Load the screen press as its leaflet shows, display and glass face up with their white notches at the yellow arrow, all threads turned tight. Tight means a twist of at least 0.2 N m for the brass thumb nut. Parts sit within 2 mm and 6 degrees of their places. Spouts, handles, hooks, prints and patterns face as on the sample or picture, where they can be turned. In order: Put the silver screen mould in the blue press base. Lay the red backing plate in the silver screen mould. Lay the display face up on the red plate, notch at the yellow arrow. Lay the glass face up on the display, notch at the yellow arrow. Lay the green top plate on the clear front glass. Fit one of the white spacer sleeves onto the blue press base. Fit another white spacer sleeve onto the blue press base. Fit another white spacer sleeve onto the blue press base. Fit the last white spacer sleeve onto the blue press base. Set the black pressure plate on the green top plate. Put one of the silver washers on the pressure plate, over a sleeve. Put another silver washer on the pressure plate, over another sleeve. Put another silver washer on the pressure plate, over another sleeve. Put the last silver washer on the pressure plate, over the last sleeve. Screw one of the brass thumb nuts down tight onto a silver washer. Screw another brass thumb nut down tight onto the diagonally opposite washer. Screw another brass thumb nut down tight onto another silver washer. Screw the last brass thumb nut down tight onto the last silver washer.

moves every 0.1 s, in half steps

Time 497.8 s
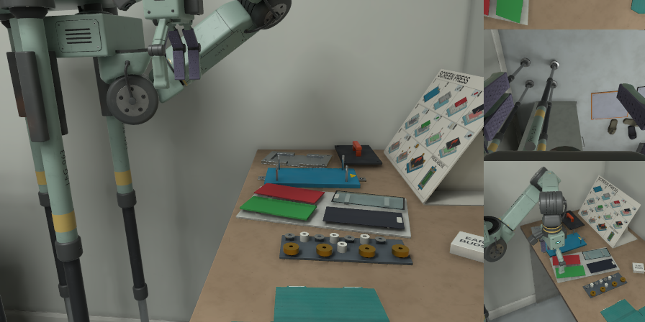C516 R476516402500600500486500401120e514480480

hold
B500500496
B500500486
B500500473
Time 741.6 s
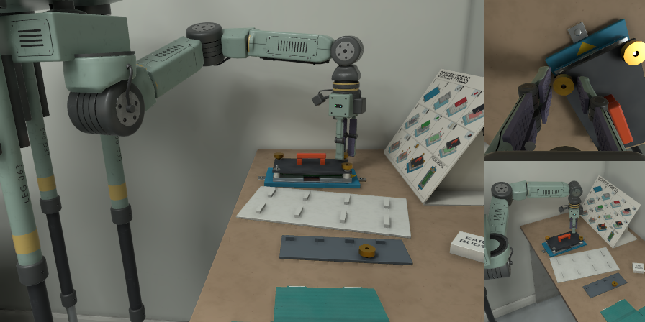C516 R563571489500600500443500418032e477503516

hold
R500500500500502500486
R500500500500506500500
R500500500500526500500
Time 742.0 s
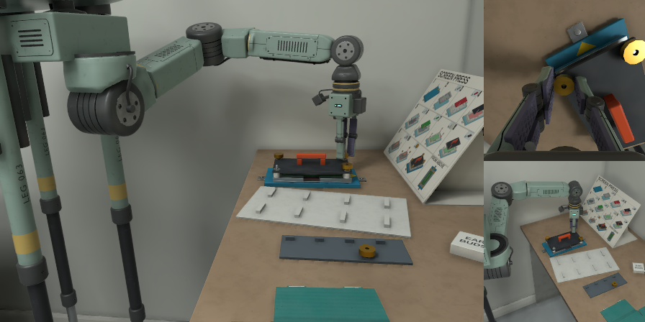C516 R563570489500600500440500420024e477503516

R500500500500550500500
R498500501500578500500
R498500501500600500500
R499500503500608500491
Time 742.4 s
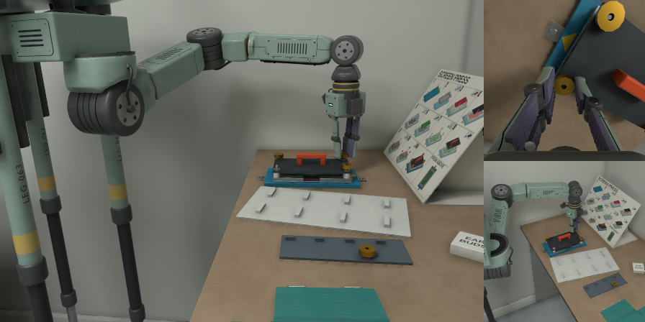C516 R563570489500600500404500471023e477505517

R499500503500612500500
R499500503500612500500
R501500502500610500500
R501500502500610500500
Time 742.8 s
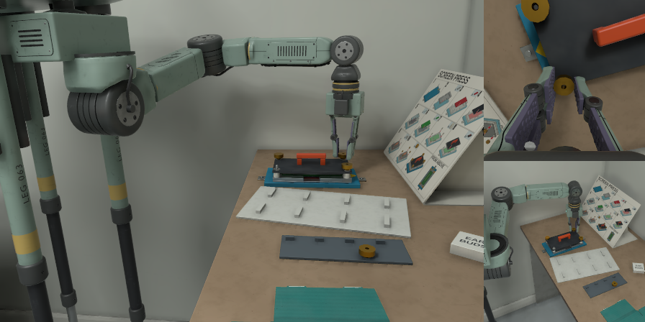C516 R563570489500600500414500551023e477509518

R501500502500610500500e503524505
R501500502500612500500
R501500502500608500500
R503500501500612500500
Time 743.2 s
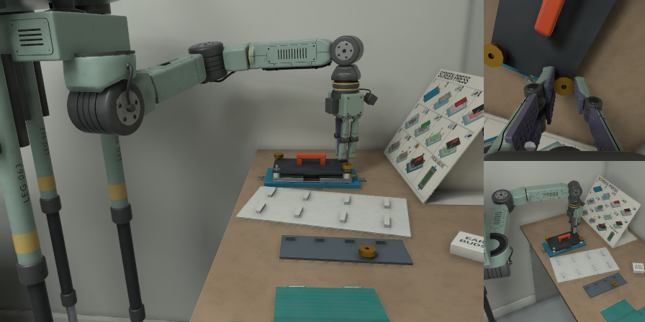C516 R563570489500600500481500598023e478514519

R503500501500612500500
R503500501500610500500
R503500501500612500500
R503500501500610500500
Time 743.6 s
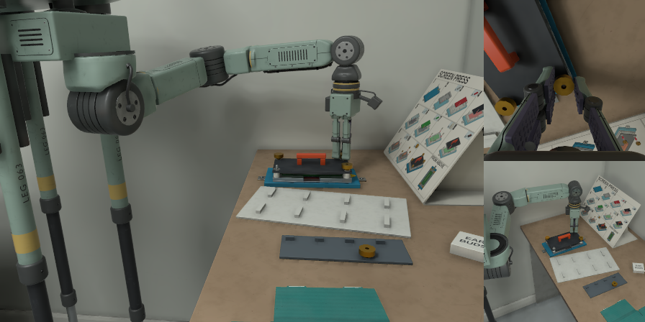C516 R563570489500600500560500580023e478516519

R502500499500608500500
R502500499500612500500
R502500499500612500500
R502500499500612500500
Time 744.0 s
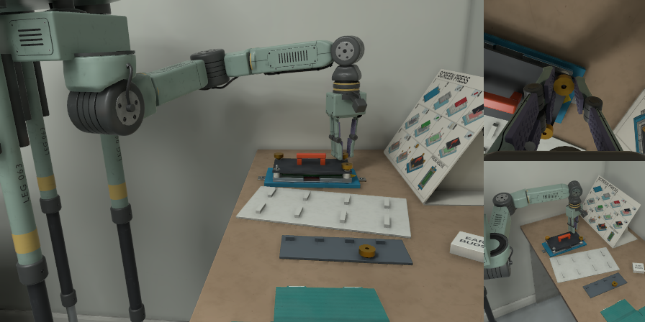C516 R563571489500600500599500510023e478518519

R502500499500612500500
R502500499498612501500
R502500499498612501500
R499500498500610500500
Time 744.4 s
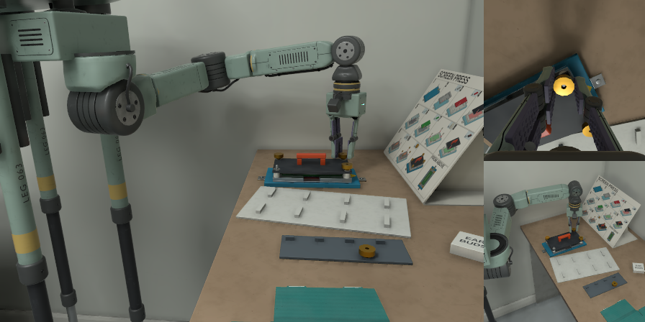C516 R563571489500600500574500433023e479520519

R499500498500612500500
R499500498500610500500
R499500498500608500500
R500500500500590500500
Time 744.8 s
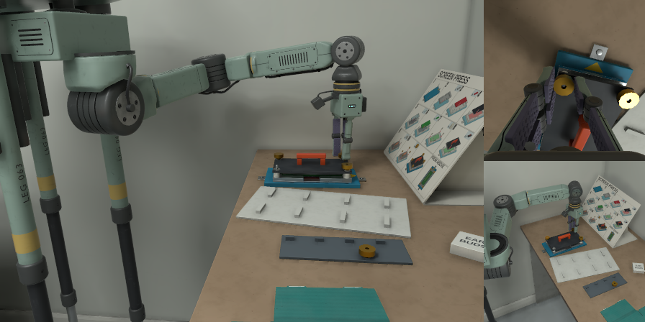C516 R563571489500600500502500400023e479521519

R500500500500566500510e498510501
R500500500500538500509
hold
hold
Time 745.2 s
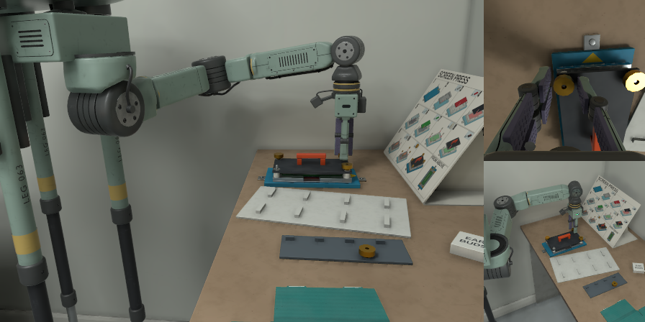C516 R563571489500600500479500402032e479523519

R500500500500496500500
R500502500500476500500
R500500500500450500500
R500500500500424500500
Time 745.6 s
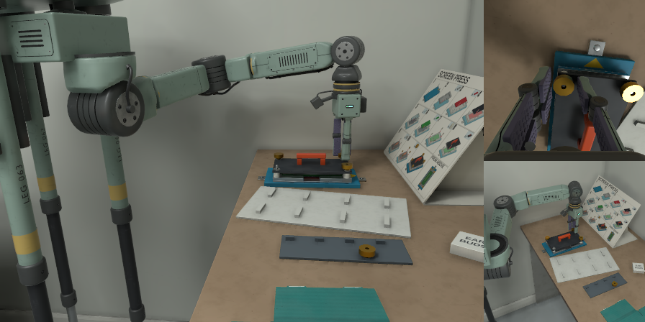C516 R563571489500600500506500400032e479522519

R500500500500406500500
R500500500500402500500
R501500502500400500500
R501500502500398500500
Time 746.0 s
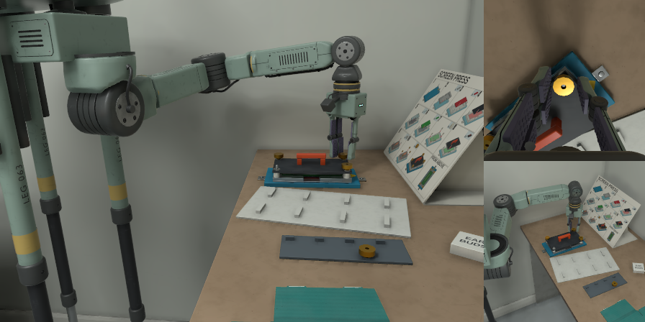C516 R563571489500600500572500430032e479521519

R500500500500396500500
R500500500500394500500e498500501
R501500502500396500500
R501500502500396500500
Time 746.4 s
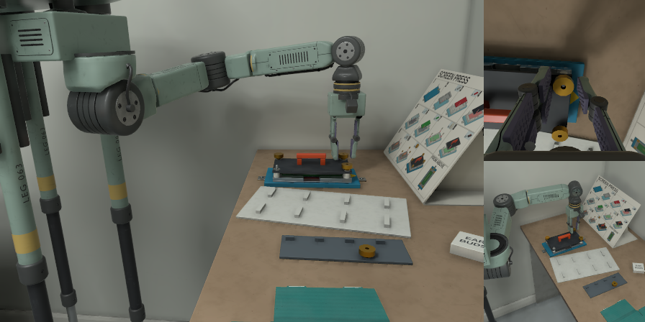C516 R563571489499600500600501501032e479520519

R500500500500398500500
R500500500500396500500
R500500500500398500500
R498500501500396500500
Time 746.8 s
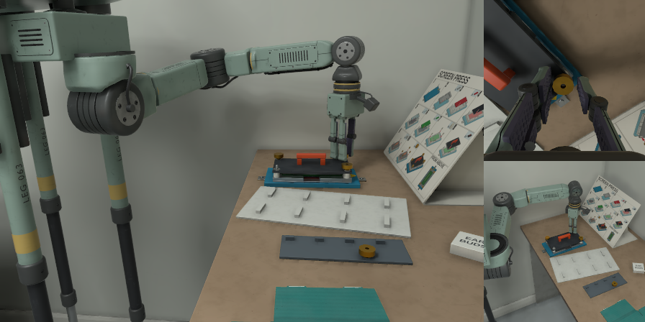C516 R563571489500600500570500571032e479518519

R498500501500396500500
R500500500500398500500
R500500500500396500500
R498500501500396500500
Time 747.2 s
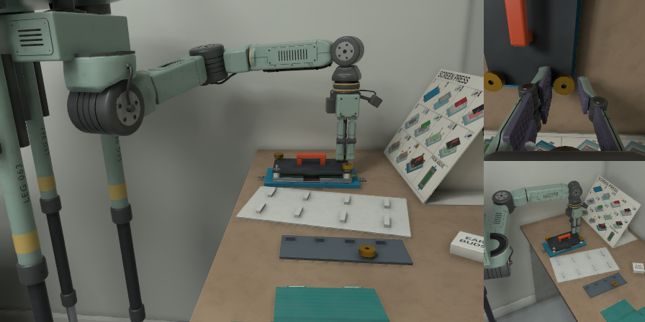C516 R563571489500600500500500600032e478515519

R498498501500398500500
R500498500501396502500
R500500500501398502500e501492497
R499500498500400500500
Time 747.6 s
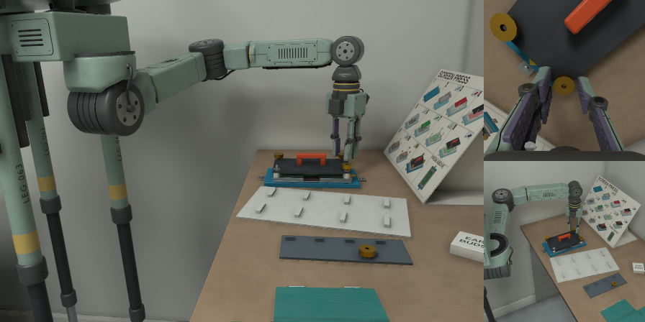C516 R563571489500600500429500571032e478512518

R497500499500398500500
R500500500500398500500
R500500500500400500500
R500500500500418500500
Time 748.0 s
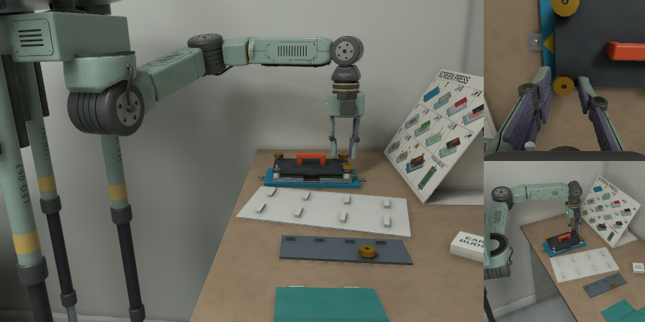C516 R563571489500600500400500505032e477509518

R500500500500436500500
R500500500500464500500
hold
hold
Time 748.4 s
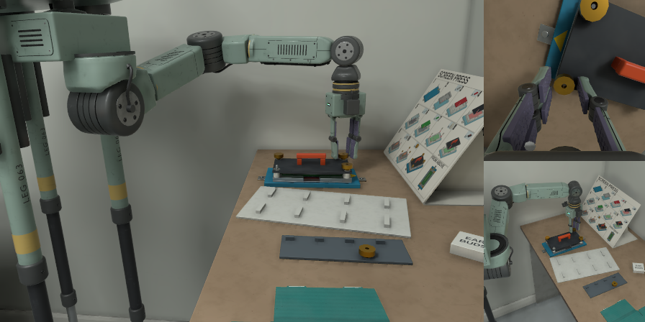C516 R563571489500600500402500482032e477507518

R500500500500502500480
R500500500500506500500
R500500500500526500500
R500500500500550500500
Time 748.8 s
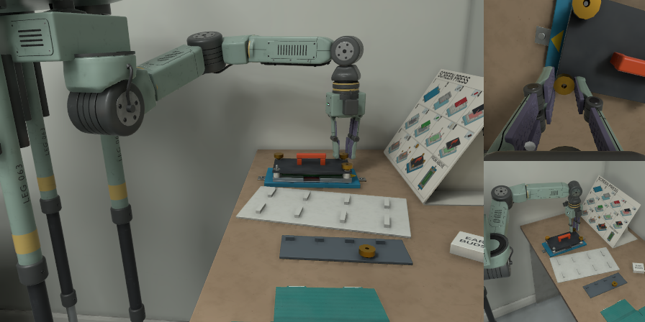C516 R563571489500600500400500496024e477508518

R500500500500578500500
R500500500500600500500
R500500500500606500500
R500500500500610500500
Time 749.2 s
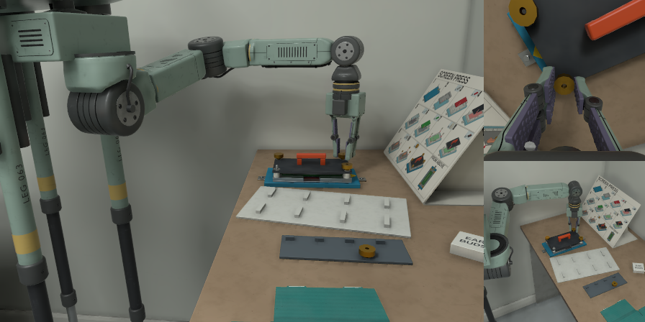C516 R563571489500600500423500564023e477511518

R500500500500610500500
R500500500500610500500
R500500500500604500500e502522503
R500500500500600500500
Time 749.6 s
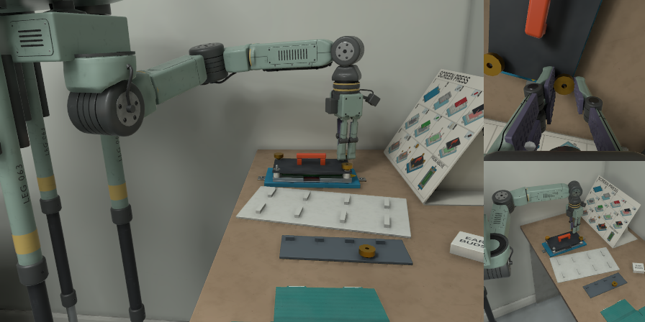C516 R563571489500600500493500600023e478514519

R501500502500586500500
R501500502500574500500
R501500502500568500500
R501500502500570500500
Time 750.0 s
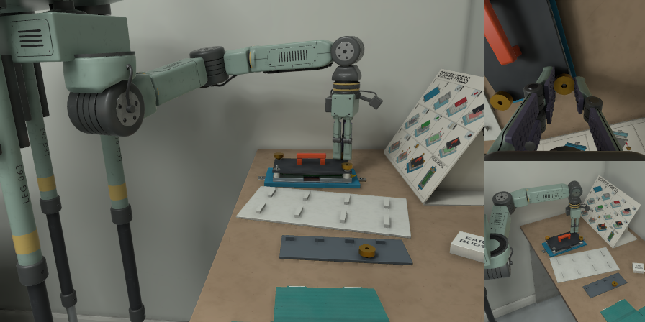C516 R563571489500600500548500588023e478517519

R501500502500570500500
R501500502500568500500
R501500502500568500500
R501500502500564500500
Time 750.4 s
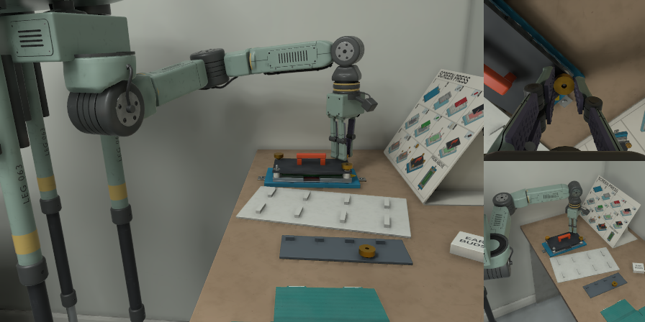C516 R563571489500600500585500552023e478518519

R501500502500548500500
R501500502500532500500
R501500502500524500500
R501500502500522500500
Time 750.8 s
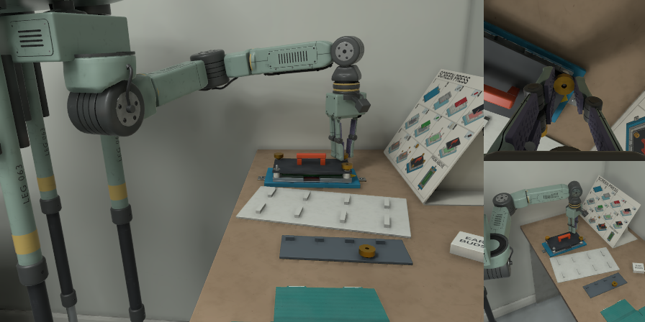C516 R563571489500600500596500530023e478519519

R501500502500522500500
R501500502500526500500
R501500502500542500500
R503500501500556500500
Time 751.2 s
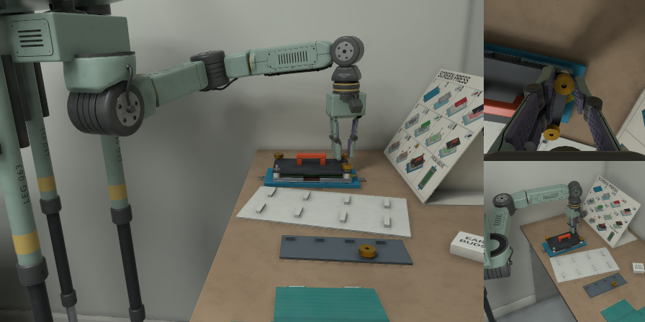C516 R563571489500600500600500503023e478519519

R503500501500548500500
R503500501500532500500
R503500501500524500500
R503500501500522500500
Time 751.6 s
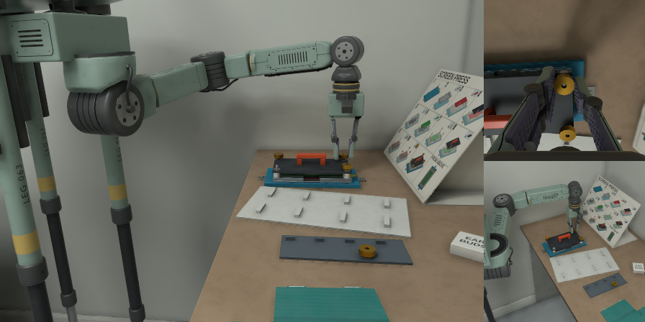C516 R563571489500600500598500480023e479520519

R500500500500494500500
hold
hold
hold
hold
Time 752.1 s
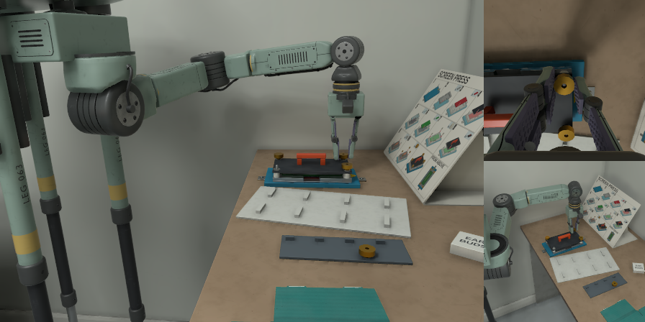C516 R563571489500600500598500482023e479520519

R501500502500518500500
R501500502500536500500
R501500502500542500500
R501500502500542500500
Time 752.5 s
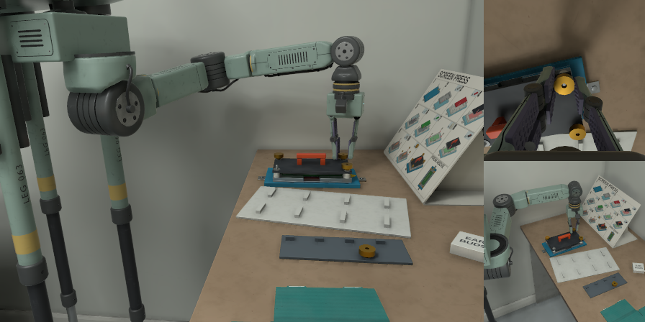C516 R563571489500600500593500463023e479520519

R501500502500536500500
R503500501500528500500
R503500501500518500500
hold
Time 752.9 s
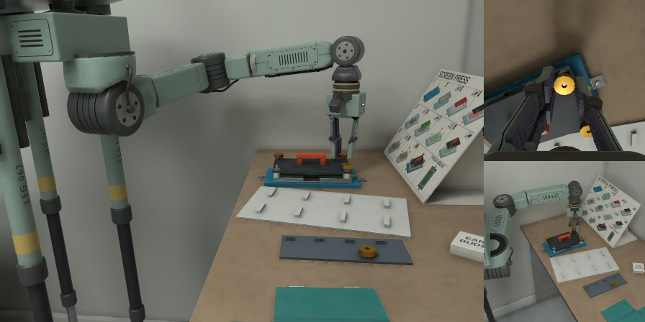C516 R563571489499600499584500445023e479520519

R503500501502504499500
hold
R500500500500500500500
hold
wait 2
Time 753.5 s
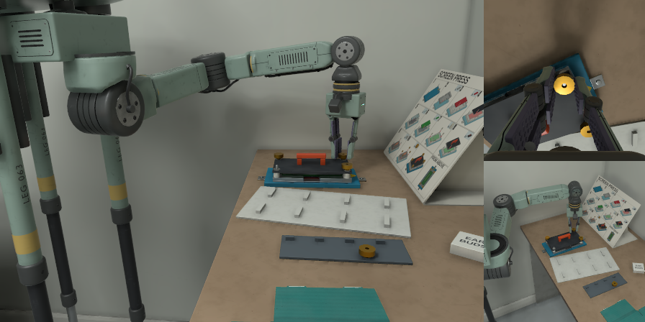C516 R563571489499600500584500445023e479520519

R500500500500500500510
hold
hold
hold
